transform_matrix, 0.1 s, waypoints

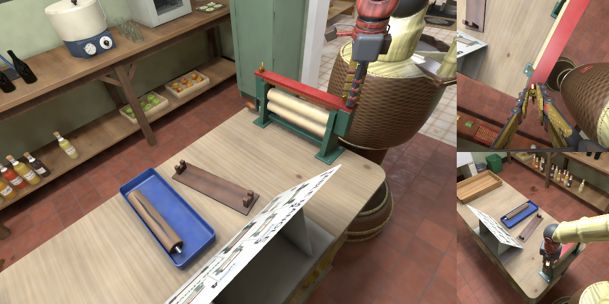R 323 243 239, -1 -1 -100, -51 -86 1, 17. Base. Camera 731 748 659, -7 -70 -71, -97 22 -12
matrix: 0.858 -0.513 -0.007 0.323 -0.513 -0.858 -0.007 0.243 -0.002 0.009 -1.000 0.239; gripper: 0.017
base: 0.000 0.000 0.000

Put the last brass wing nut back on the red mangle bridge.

matrix: 0.520 -0.854 -0.010 0.323 -0.854 -0.520 -0.004 0.243 -0.002 0.011 -1.000 0.239; gripper: 0.000
